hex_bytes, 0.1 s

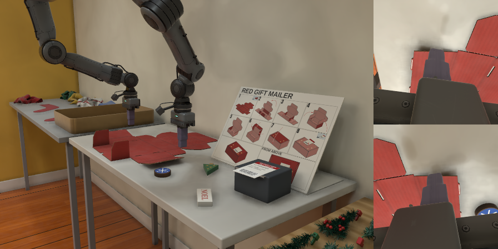R -17 330 1203, -1 100 0, 54 1 -84, 0. L -275 330 1607, -1 100 0, 55 0 -84, 0. Base. Camera 392, 0 21 98, 100 0 0

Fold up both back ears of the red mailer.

83F772892800800800FFF84388A88B800800800FFF800800800
